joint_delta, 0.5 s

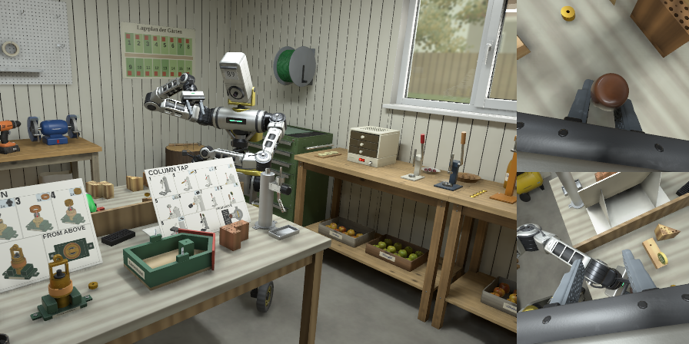R joints 114 56 -67 124 -73 78 29, 368 -106 425, 45 49 -74, 74 -67 0, 52. L joints 57 4 -81 92 -126 57 5, 378 -189 71, 12 -63 -77, -98 -19 0, 28. Torso joints 475. Base. Camera 2127 807 672, -92 -30 -26, -32 94 4

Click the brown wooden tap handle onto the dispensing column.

L543655565678589568500490 B500500500
